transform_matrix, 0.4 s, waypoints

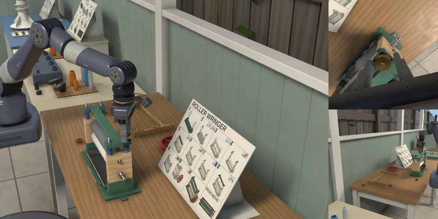R 400 -509 226, 0 0 -100, -52 -86 0, 42. Base. Camera 15 -1758 898, 35 84 -41, 92 -39 -1
matrix: 0.857 -0.515 0.000 0.400 -0.515 -0.857 0.002 -0.509 -0.001 -0.002 -1.000 0.226; gripper: 0.042
base: 0.000 0.000 0.000

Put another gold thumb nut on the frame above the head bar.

matrix: 0.865 -0.501 -0.004 0.400 -0.501 -0.865 0.000 -0.504 -0.003 0.002 -1.000 0.250; gripper: 0.045
